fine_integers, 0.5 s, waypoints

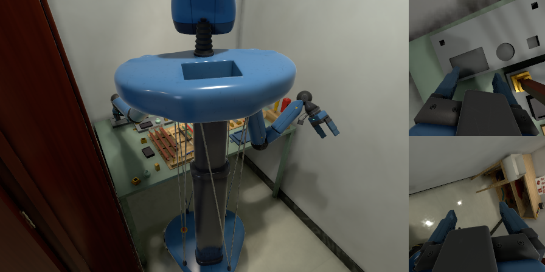R -2 -636 1091, -61 -47 -64, -71 -3 70, 94. L 675 510 859, 36 6 -93, -18 -97 -14, 73. Base. Camera -889 134 1851, 78 -11 -61, -15 -99 -1
-243,-63596,109124,17873,-14158,-2615,9400,67472,51008,85856,-29753,3067,-5446,7286,0,0,0

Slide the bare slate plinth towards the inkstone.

-274,-63593,109123,17874,-14159,-2614,9400,67396,50872,84480,-29648,3059,-5603,8386,-5,10,2
